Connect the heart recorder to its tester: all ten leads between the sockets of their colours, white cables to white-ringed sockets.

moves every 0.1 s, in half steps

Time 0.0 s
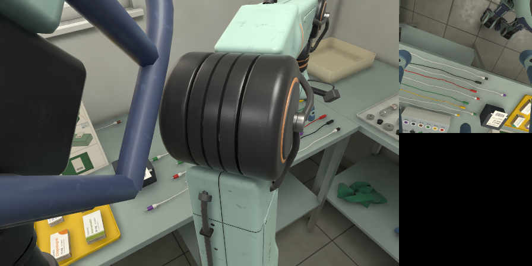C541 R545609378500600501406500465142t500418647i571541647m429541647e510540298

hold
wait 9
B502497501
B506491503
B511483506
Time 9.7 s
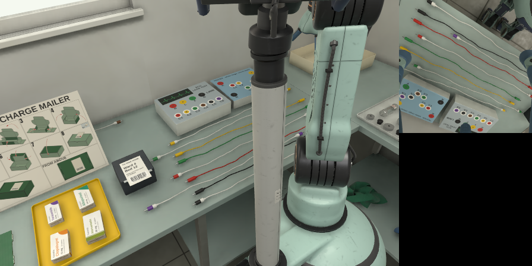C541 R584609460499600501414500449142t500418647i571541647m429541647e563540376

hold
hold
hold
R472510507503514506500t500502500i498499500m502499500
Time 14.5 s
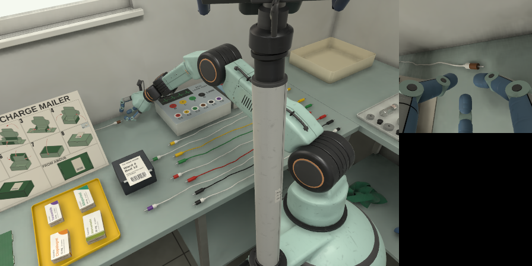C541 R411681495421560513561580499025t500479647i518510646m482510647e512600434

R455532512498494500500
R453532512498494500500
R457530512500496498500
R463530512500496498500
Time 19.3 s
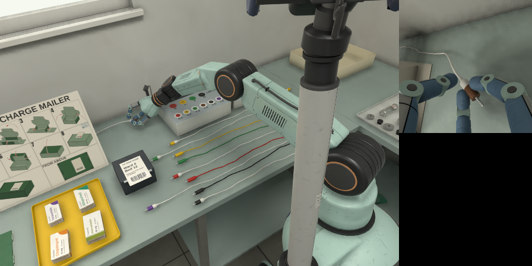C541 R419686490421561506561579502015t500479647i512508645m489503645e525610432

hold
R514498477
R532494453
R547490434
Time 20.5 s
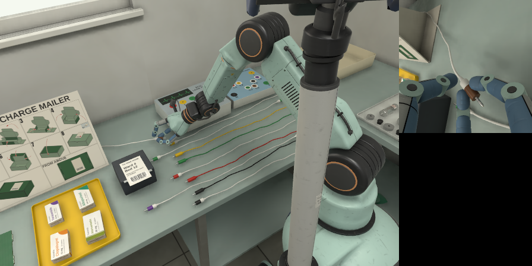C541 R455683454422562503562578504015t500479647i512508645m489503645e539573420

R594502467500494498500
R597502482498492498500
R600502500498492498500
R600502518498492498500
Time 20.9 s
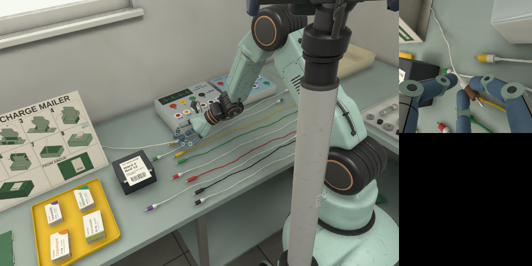C541 R476684452422563499563578506015t500479647i512508645m489503645e548567420

R599502530498492498500
R595502541498492498500
R596502547498492498500
R592504549498494498500
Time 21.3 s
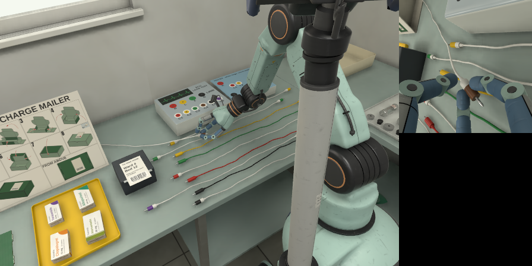C541 R495684459423563495563577509015t500479647i512508645m489503645e559567426

R592504549498494498500
R592502549500494498500
R594502549500494498500
R594502547498494498500
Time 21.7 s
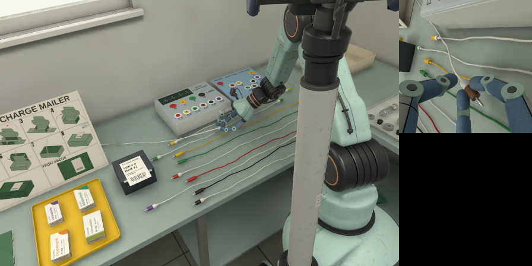C541 R518685471424564491563577511015t500479647i512508645m489503645e570569433

R594504547498492498500
R592502549500492498500
R592502547500494498500
R592502547500494498500
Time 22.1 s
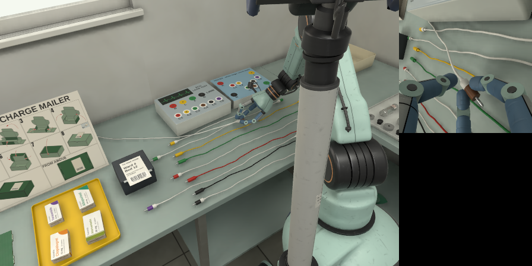C541 R536685481425565487563576514015t500479647i512508645m489503645e581574439

R592504547500494498500
R594504549498494498500
R592502549498494498500
R592502549500494498500
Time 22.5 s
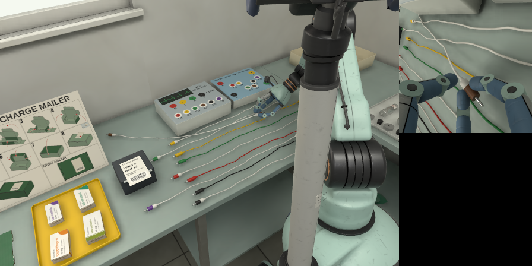C541 R556686491426565482563576516015t500479647i512508645m489503645e591581444

R592502547500494498500
R592504547500494498500
R588504545500496498500
R582508542500496498500
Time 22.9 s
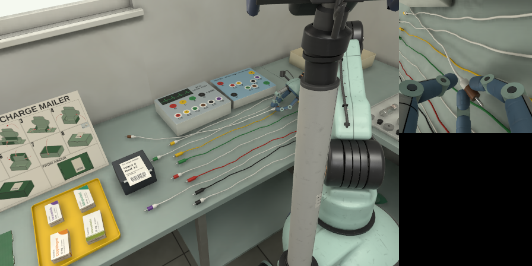C541 R578687503428566479564575519015t500479647i512508645m489503645e602591449

R571512537
R559518532
R550522526
R542524521
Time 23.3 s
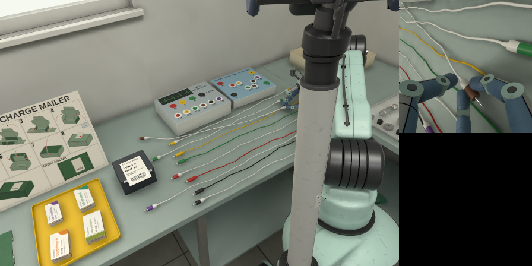C541 R591691510429567478564575520015t500479647i512508645m489503645e610603453

R533524515500500500500
R519520511
R506514504
R500508500
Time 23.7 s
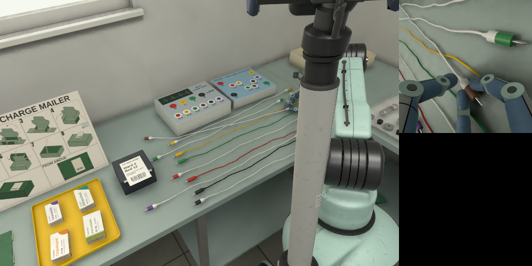C541 R594694511429567478564575520015t500479647i512508645m489503645e613610454

hold
hold
Rt500495500i512506501m488512502
Ri514507501m485514502
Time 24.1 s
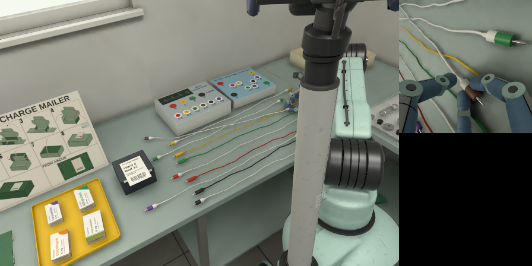C541 R594694511429567478564575520021t500477647i514508645m485507645e613610454

Ri515508502m484514502
R500500500i512508502m488510502
Ri509507502m490509502
Rm493508502
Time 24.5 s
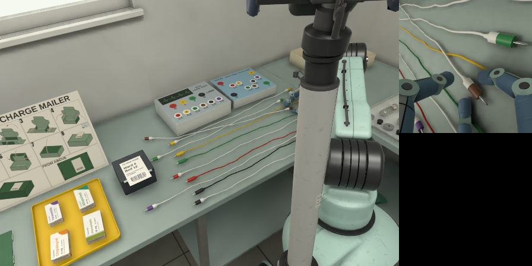C541 R594694511429567478564575520037t500475647i524512646m476513645e613610454

Rm494508502
Ri504506502
R498496500i503506502m496507503
R498476498i502506502
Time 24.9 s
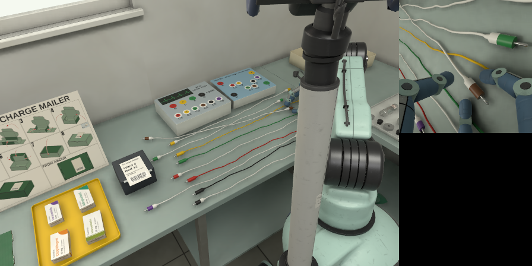C541 R594692511429567478564575520043t500475647i527516647m473517647e613609454

R480460481500498498500i500504501m498505502
R452454456500496498500i496498500m503497500
R429456435500494500500i495495499m505494499
R418460426500494500500m505494499
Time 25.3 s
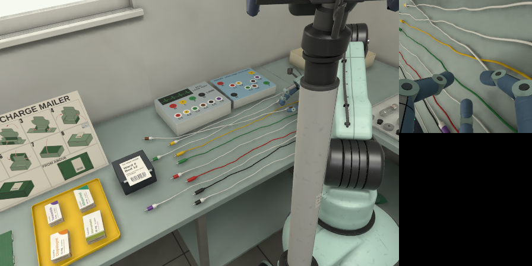C541 R583683501430567476564574522039t500475647i524515647m475515648e606593449

R414466420500494498500m504496499
R413468418500494498500
R411472417500494500500
R411476417500494500500
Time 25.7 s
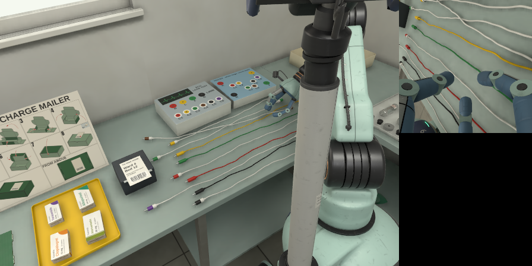C541 R564677483431568474564573525035t500475647i523513647m478513647e594575440

R409480417500494500500
R409484417500494500500
R409490417500494498500
R409494417500494498500
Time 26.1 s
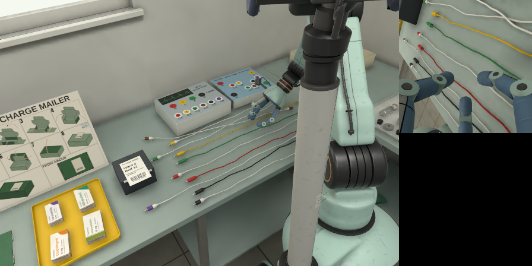C541 R544674464433569472563572527035t500475647i522513647m478513647e583563429

R409498417
R409502417500496500500
R409502415500494500500
R409502417500494500500
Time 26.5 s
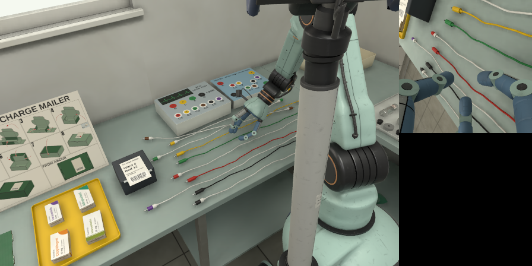C541 R525674445435570470563572530035t500475647i522513647m478513647e574557420

R409502417500494500500
R411504419500494500500
R409504417500494500500
R407502417500496500500
